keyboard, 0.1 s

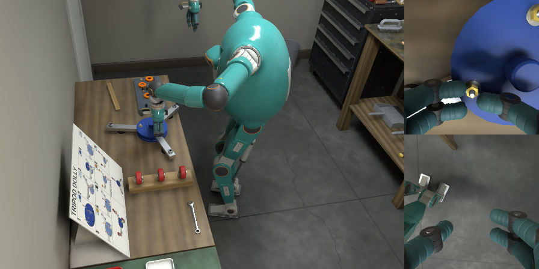R -2 977 2021, 0 100 0, -35 0 94, 40, tips 0 -29 145, 12 28 146, -12 28 146. L -136 1149 1315, 1 100 1, -11 -1 99, 9, tips 0 14 130, 12 -13 131, -12 -12 130. Base. Camera 1187, 3 66 75, 100 -5 0

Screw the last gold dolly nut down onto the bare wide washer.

R> x1
